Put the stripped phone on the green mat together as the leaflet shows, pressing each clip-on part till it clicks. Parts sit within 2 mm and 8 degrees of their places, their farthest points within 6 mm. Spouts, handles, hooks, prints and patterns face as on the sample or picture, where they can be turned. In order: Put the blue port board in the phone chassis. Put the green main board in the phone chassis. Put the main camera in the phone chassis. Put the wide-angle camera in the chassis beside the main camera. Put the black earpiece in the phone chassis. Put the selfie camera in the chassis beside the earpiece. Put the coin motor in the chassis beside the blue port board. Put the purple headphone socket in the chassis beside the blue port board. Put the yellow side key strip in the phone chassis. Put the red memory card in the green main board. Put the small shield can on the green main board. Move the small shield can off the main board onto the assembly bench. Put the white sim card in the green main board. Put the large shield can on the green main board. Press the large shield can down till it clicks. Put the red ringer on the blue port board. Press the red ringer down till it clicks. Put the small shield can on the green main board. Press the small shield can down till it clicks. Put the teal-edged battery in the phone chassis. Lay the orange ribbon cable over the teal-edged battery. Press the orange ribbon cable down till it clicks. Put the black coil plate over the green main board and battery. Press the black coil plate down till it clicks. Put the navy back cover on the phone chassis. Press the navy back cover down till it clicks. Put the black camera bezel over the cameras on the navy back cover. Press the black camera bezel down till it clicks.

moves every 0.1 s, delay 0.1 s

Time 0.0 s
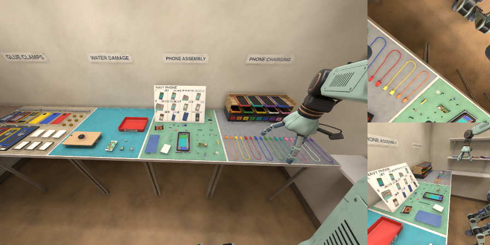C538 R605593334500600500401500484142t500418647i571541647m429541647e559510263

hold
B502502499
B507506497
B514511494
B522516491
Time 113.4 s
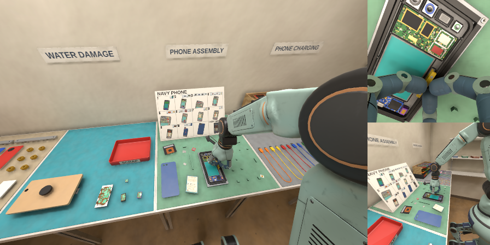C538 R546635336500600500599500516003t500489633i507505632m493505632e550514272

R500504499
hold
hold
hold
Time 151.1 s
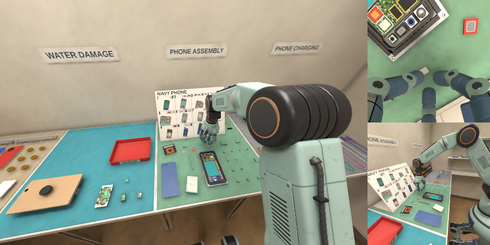C538 R537629370499600500450499587015t500485646i513508646m487508646e547528293

hold
Rt500497502i503502502m497501502
Rt500481506i517510506m484509506
Rt500457506i538521506m463521506
Rt500446500i550528500m451528500
Rt500453494i543524494m457525494
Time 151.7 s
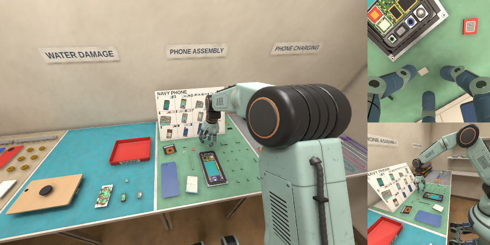C538 R537629370499600500450500587070t500455654i536521653m464521653e547528293

Ri526515493
Rt500488496
hold
hold
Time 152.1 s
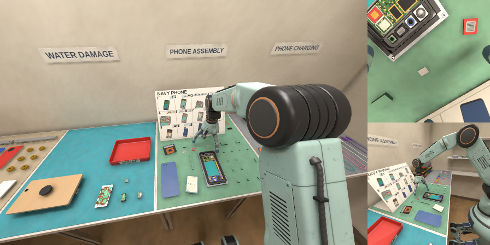C538 R537629370499600500450500587142t500419647i570540647m430540647e547528293

hold
R503499497t500502500i498499500m503499500
R507499494500501499500t500513500i489494500m511494500
R512499491500503499500m511494500
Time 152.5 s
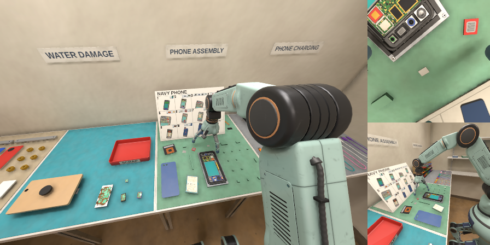C538 R537629370500600500450500587142t500420647i569540647m431540647e547527292

R515499489500504500500t500511500i491495500m510494500
R518499486500504500500t500506500i491495500m510494500
R521500484499504500500t500505500i490494500m510494500
R522500483499505500500t500505500i491495500m510494500
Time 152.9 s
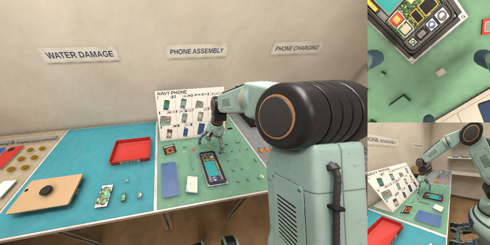C538 R544629364500600500455500589114t500434647i556532647m445532647e550523288

R521500483500505500500t500506500i491495500m510494500
R522499483500505500500t500507500i490494500m510494500
R522499483500505500500t500508500i490494500m510494499
R521500483500505499500t500509500i490494497m510494495
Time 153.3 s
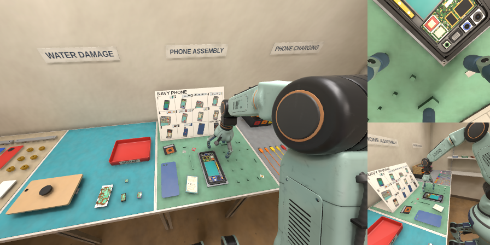C538 R553629358500600500461500592094t500440647i546527647m456526647e552521284

R521500484499505499500t500509500i490494492m510494491
R522500484499505500500t500509500i490494489m511493488
R522500483500505500500t500510497i490494488m510494490
R521500483500505500500t500512492i490495493m509495495
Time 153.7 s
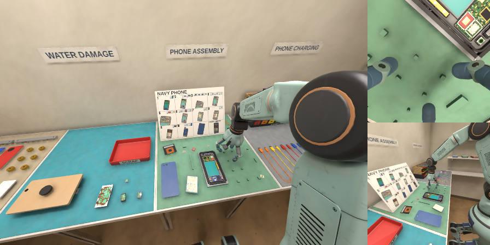C538 R562629351500600500468500595066t500451647i533519640m469518638e555518279

R521500483500504500500t500512489i490495497m509495498
R521500484500504499500t500512489i490495499m510494499
R521500484499505499500t500510493i495497500m505497500
R522499483499505500500t500508497i495497500m505497500
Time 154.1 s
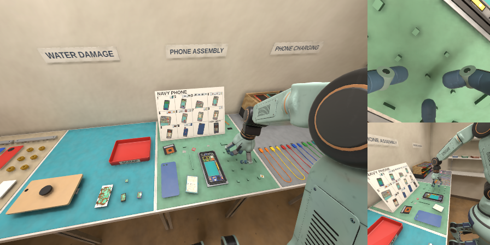C538 R572629343500600500475500597038t500466636i521513633m480511633e556515274

R522500483500505500500t500506499i497498500m502499500
R522500484500505500500t500505500
R521500484500505499500t500504500
R521500483500505499500t500504498i497498498m503498498
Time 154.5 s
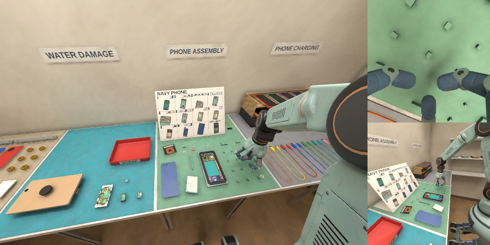C538 R581629336500600500482500598026t500475633i516510633m484509633e558514271

R521500483499504500500t500512493i486492490m514492490
R521501484499504500500t500504498i495497497m505497497
R520504484500505500500t500510495i487492491m512493491
R517509487500504499500t500498504i508504505m492505505
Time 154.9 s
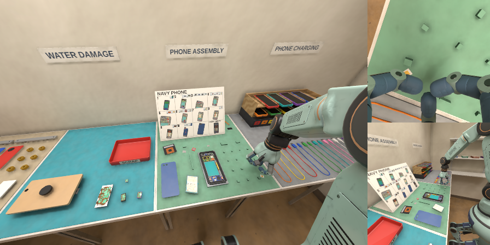C538 R591629329500600500489500599006t500485629i508505627m492504627e559513268

R512513491500503499500
R507514495t500495504
R503512498
Ri501501501
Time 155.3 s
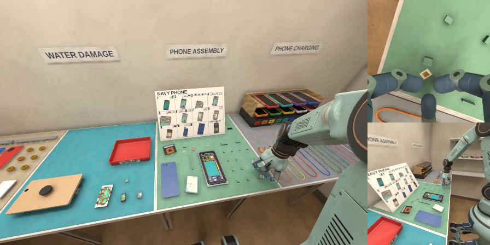C538 R596634324500600500494500600017t500483632i514508632m486508631e562513269

hold
R500500500
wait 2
R501501499
R501503499500500501500
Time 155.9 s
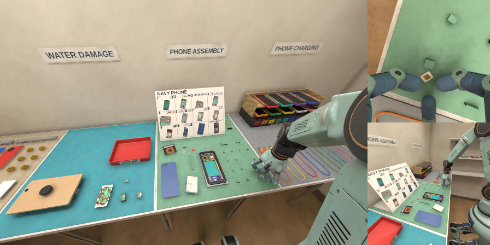C538 R597636324500600500494500600020t500482632i515509633m485509632e562514270

R501504500
R501504500
R500505500
R500505500
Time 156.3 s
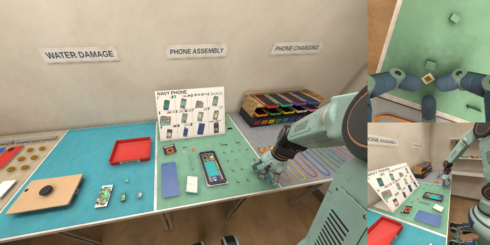C538 R597638324499600500494500600020t500482632i515509633m485509632e563515272

R500505500
R500505500
R500505500
R500505500
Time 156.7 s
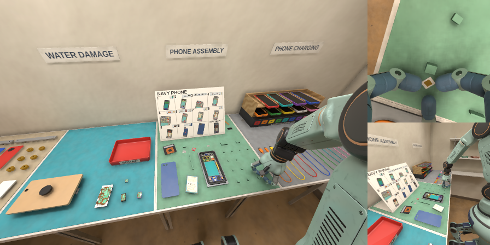C538 R597640324500600500494500600020t500482632i515509633m485509632e564515273

R500504500
R500503500
hold
Rm500500501
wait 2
Rt500505500i496498500m504498500
hold
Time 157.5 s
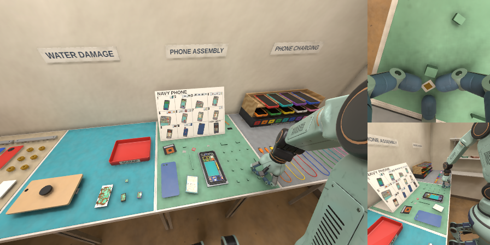C538 R597641324500600500494500600019t500482632i515508632m485509632e564516273

Ri496498500
R500500500t500504501i496498501m504498501
Rt500499500i499500500m500499500
R500501500t500501498i497498497m503498497
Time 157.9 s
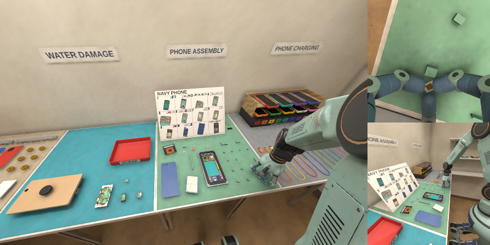C538 R597641324500600500494500600011t500487633i512507633m488507633e564515273

R500502500
Rt500503499i496498498m504498498
hold
Rt500503499
hold
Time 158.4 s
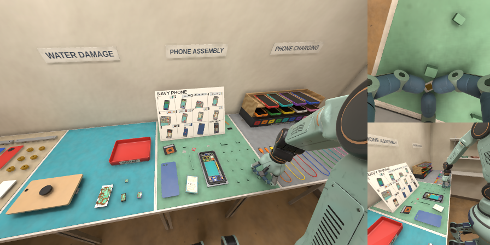C538 R597641324500600500494500600011t500486633i512507633m488507632e564516273

R500499500
R500496500
R498489501500499500500
R493481503500498500500
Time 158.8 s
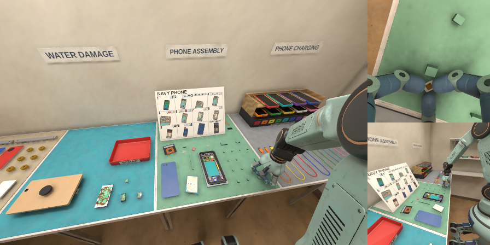C538 R597640324499600500494500600011t500486633i511507633m488507633e564515273

R482481508500495500500
R468487515500490500500
R458493519500486500500
R454498521500485500500
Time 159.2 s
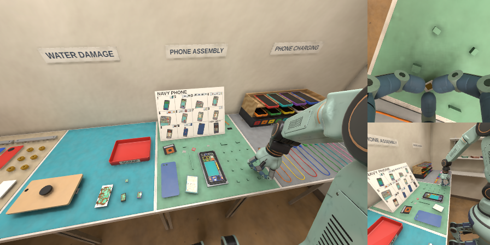C538 R589633328500600500485500599011t500486633i511507633m488507633e560513269

R454500521500486500500
R454500521500486501500i496497497
R454500521500485501500
R455500520500485501500
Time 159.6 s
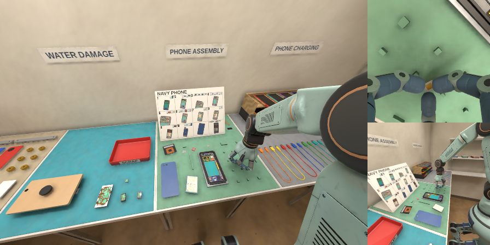C538 R569632337500600500464500593011t500486633i511507633m488507633e555514271

R454501521500486501500
R455501521500486501500
R460505518501487501500
R471511513501491501500
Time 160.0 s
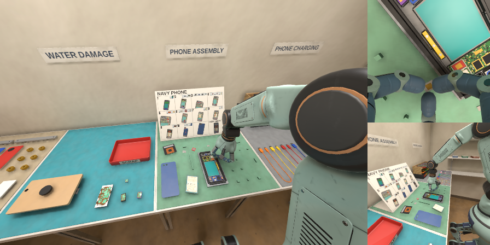C538 R546633347500600499443501582011t500486633i512507633m488507633e550518279

R484511507500495500500
R494505503
hold
R501500500501500501500
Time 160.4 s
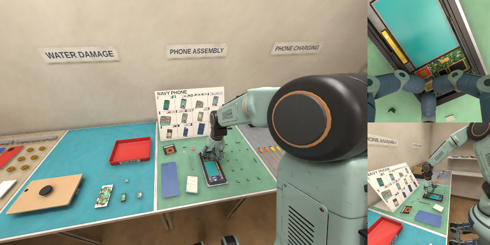C538 R540636350501600499437501578011t500486633i512507633m488507633e548520282

hold
R500500500
hold
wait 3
R500502500
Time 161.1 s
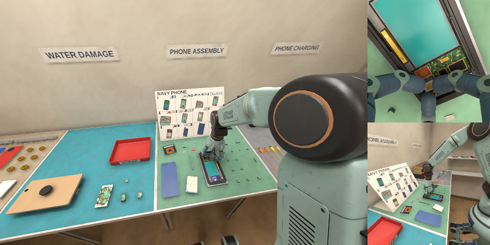C538 R540636350500600500437500578011t500486633i512507633m488507633e549520282

R500503499500501500500
R500503499
hold
hold
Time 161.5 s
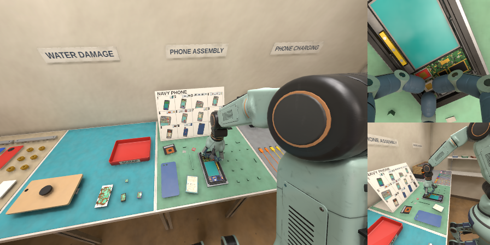C538 R540637349500600500438500578011t500486633i512507633m488507633e548520282

hold
hold
Rt500501499i498498498m502499498
Rt500500501i499500500m501500500
